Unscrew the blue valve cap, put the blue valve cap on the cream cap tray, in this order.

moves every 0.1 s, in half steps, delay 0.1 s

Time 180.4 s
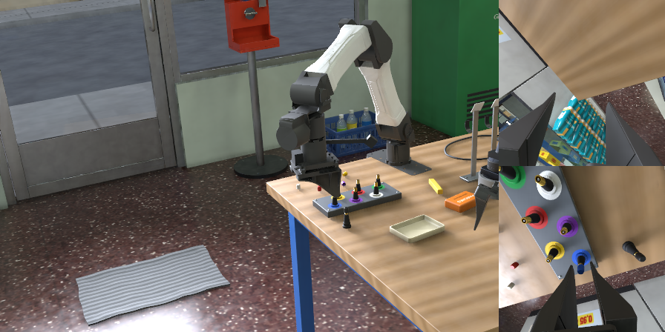C522 R538663603503600504494504400025 L597645505456589486580531449075

R496492500500630509500
R494496501499620507500
R495498503501604506500
R495498503500576504483
R496496505500540504500
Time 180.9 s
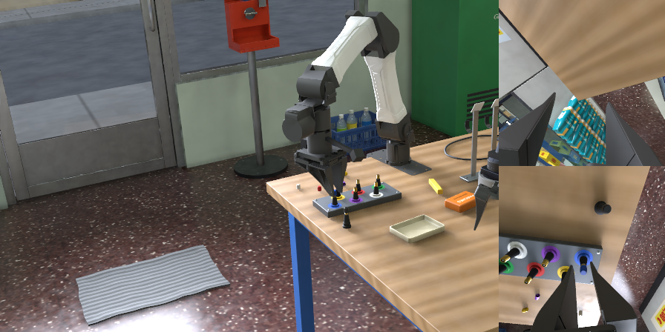C522 R538663603502600503416504445025 L597645505456589486580531449075

hold
hold
R499494503498484501500
R501494502498452501497
R501494502499416498506
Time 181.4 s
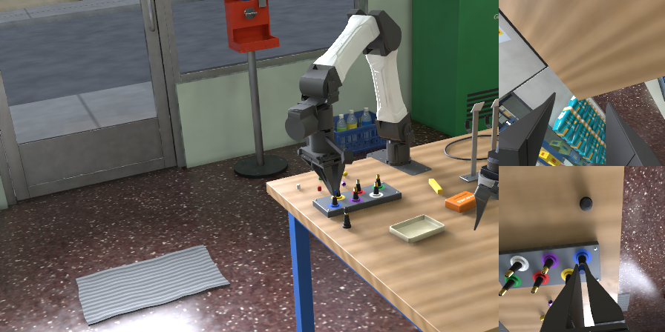C522 R537663603502600503410503457010 L597645505456589486580531449075

R500494500498390496500
R498494501500376496500
R496494502498372496500
R495494503498370496500
R495494503499370498500
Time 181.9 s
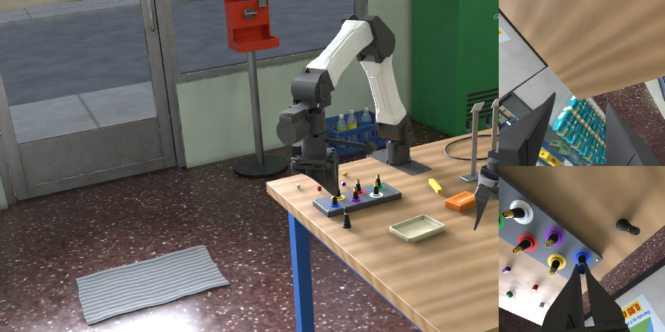C522 R538663603502600502490503401009 L597645505456589486580531449075

R492494502499372498500
R492494502499372498500
R493494499499370498500
R491494500497370499500
R490494498497372499500
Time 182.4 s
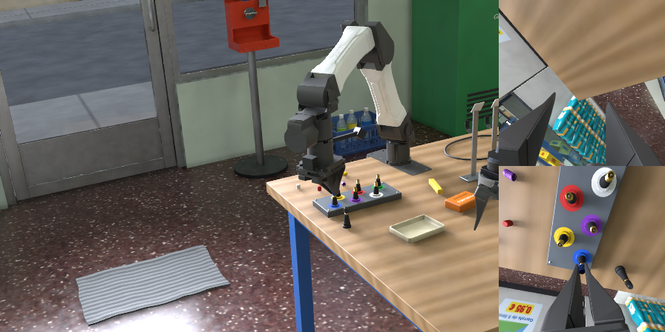C522 R538662604503600503585499447009 L597645505456589486580531449075

R493492499497368499500
R495490498496368500500
R494488497494370501500
R495486496494372501500
R497484495494370501500
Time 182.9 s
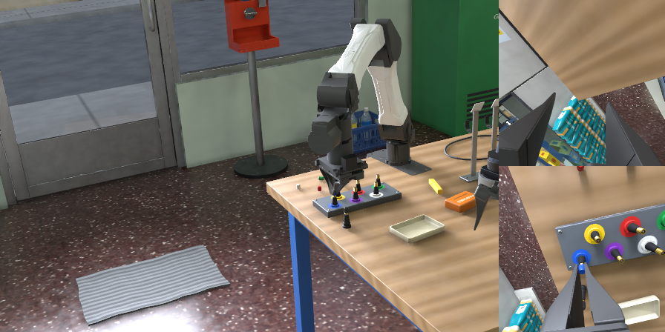C522 R537662604504600505585494553009 L597645505456589486580531449075

R497482495493378499500
R499482494493392499500
R502482495494422501500
R502480495495460503500
hold
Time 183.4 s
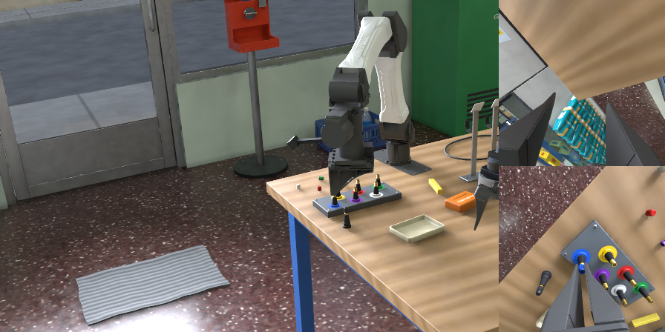C522 R537663604502600506518494598009 L597645505456589486580531449075

R502480495492496502500
hold
hold
R503488496494498501516
R501494497494504501500
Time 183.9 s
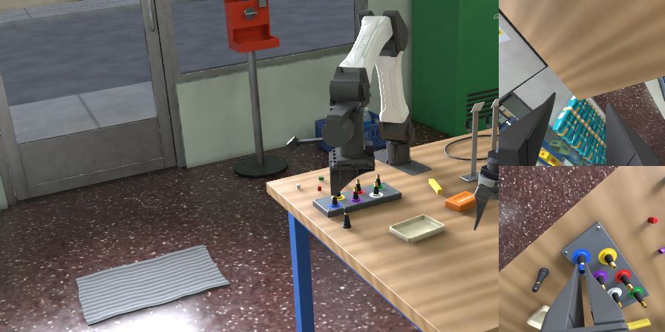C522 R537663604502600506513494599010 L597645505456589486580531449075

R501496497495532503500
R501494497496566505500
R500494496498598505500
R500498491500618504500
R503502494501626502500
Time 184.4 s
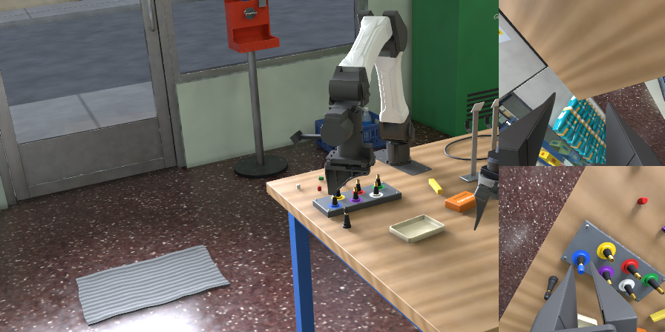C522 R536662605500600503560497580025 L597645505456589486580531449075

R504502498501628502500
R501502497501628502500
R499502498501632502500
R499502498503630501500
R499502498503630501500
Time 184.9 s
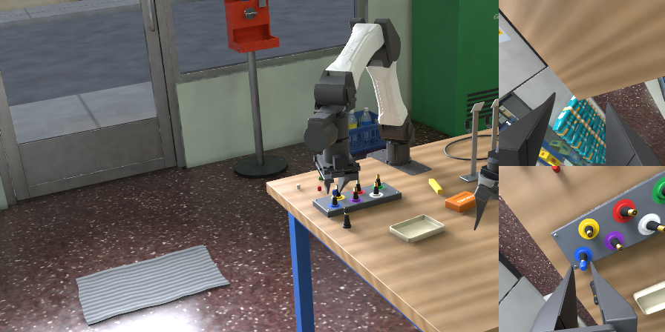C522 R537662604501600502598500483025 L597645505456589486580531449075

R499502498504630503500
R499502498502630504500
R499504498502628504500
R501504502503628501500
R502498504502630504500
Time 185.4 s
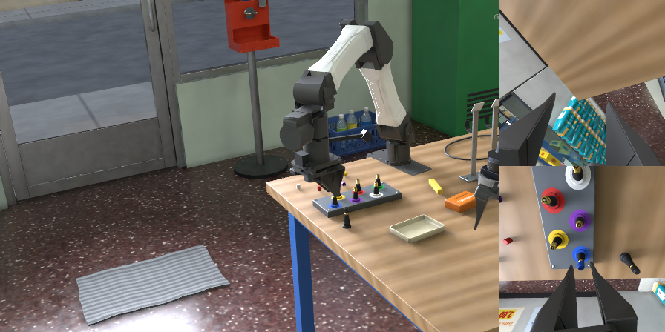C522 R537662603501600503538503408025 L597645505456589486580531449075

R498492501499630507500
R497490499499630507500
R495492498499626507500
R496496500501612506500
R498498501500592504483
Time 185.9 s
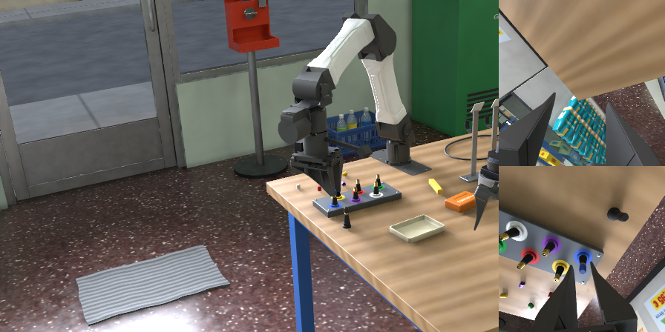C522 R537663603502600504426504432025 L597645505456589486580531449075

R498496501499558503500
hold
R501496502499506503500
R501496502497496504500
R501494502498468501497
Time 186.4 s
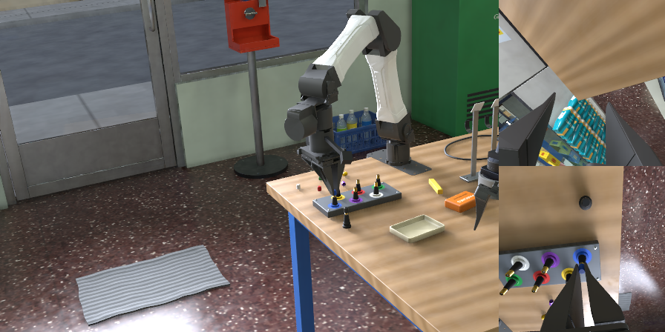C522 R537663603503600504408504461010 L597645505456589486580531449075

R503494501498432501500
R502494499499398498500
R502494499497380495500
R500494500499374494500
R496494502498372496500
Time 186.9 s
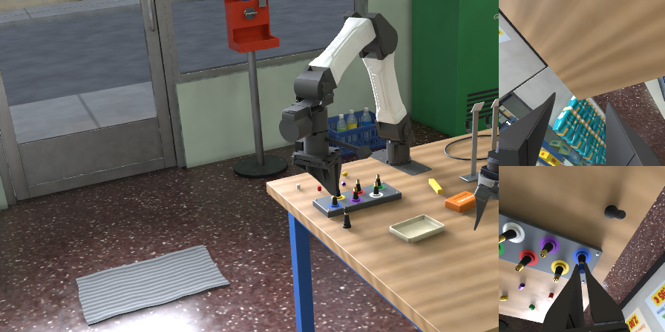C522 R537663603501600503458503409009 L597645505456589486580531449075

R496494502498372496500
R495494503498370496500
R495494503501370497500
R492494502499370498500
R492494502499370498500
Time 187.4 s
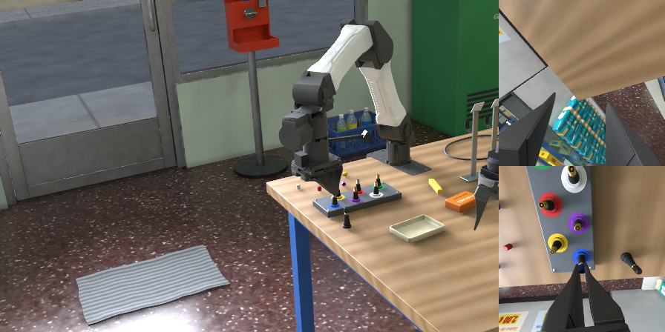C522 R538662604502600503562501422009 L597645505456589486580531449075

R492494502499370498500
R491492500499368498500
R494490501497368499500
R494488501496370500500
R493486499494370501500
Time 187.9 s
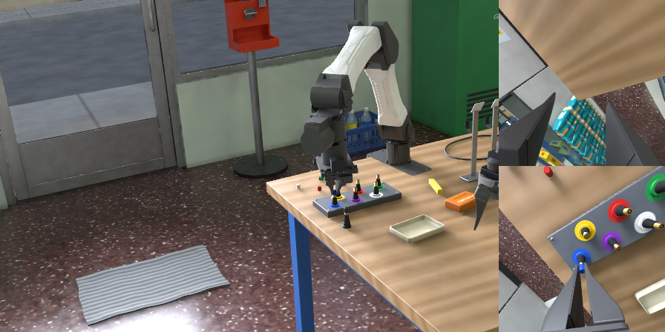C522 R538662604504600504599496512009 L597645505456589486580531449075

R493484499494372501500
R495482498494374501500
R496482497494386501500
R497480499494404501500
R499480498495442503500
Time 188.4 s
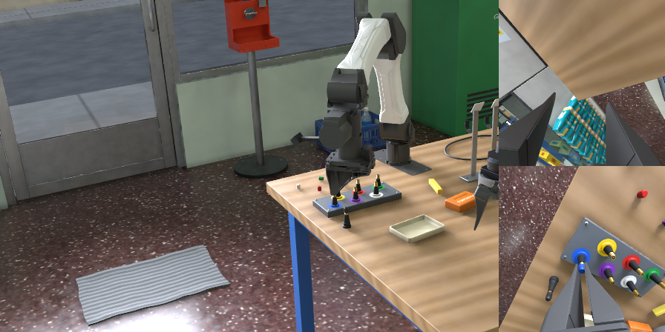C522 R537662604504600505537494593009 L597645505456589486580531449075

hold
R499480498
hold
R499482498495498503516
R499488498
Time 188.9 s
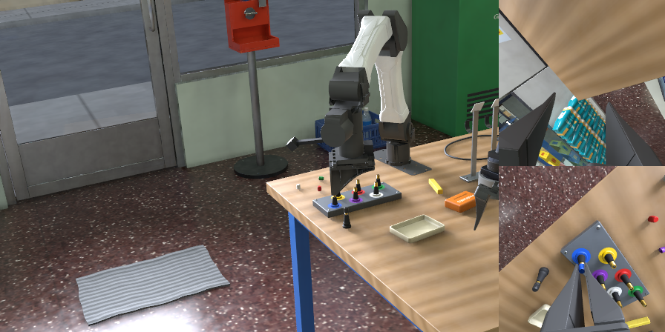C522 R537663604503600505513494599009 L597645505456589486580531449075

R501494497496502505500
R499496498497532506500
R499492498497566506500
R498492496498598505500
R498496492501616506500
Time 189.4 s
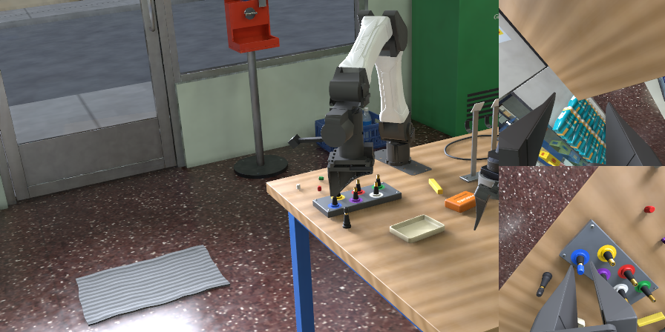C522 R537662605502600504535496594025 L597645505456589486580531449075

R499502494504626503500
R501502497504628503500
R500502500504628503500
R498502501502628504500
R496502500504628503500
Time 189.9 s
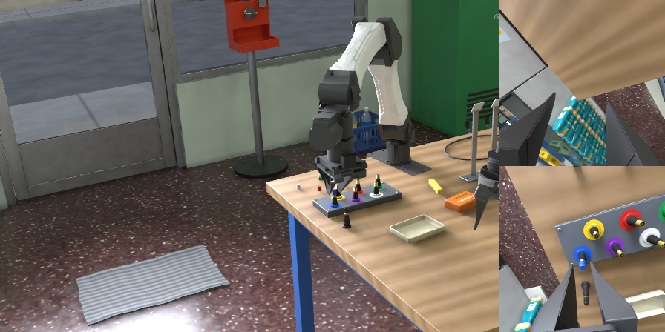C522 R537662604501600503600499505025 L597645505456589486580531449075

R497502499504630503500
R497502499504628503500
R497502499504632503500
R496502500504630503500
R499502503504630503500
